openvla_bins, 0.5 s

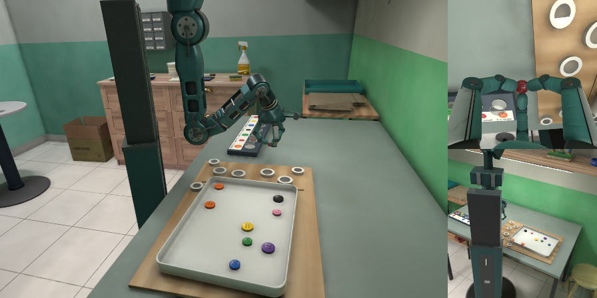R 176 -16 1083, 4 92 40, -77 28 -57, 19, tips 0 -18 137, 15 9 137, -15 9 137. Base. Camera 509, -4 -91 -41

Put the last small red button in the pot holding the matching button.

102 93 211 126 97 113 7 128 128 128 128 128 128 128 127 127 128 128 128
